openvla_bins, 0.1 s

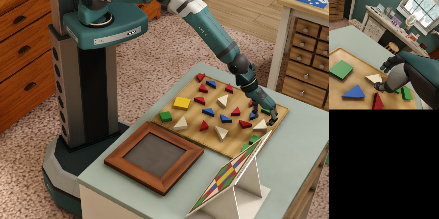R 360 31 1980, 4 72 70, 77 43 -48, 40, tips 15 20 124, 24 75 126, 6 75 125. Base. Camera 1352, 4 -76 -65

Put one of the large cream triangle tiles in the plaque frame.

128 128 128 128 128 128 108 128 128 128 128 128 128 128 128 128 128 128 128
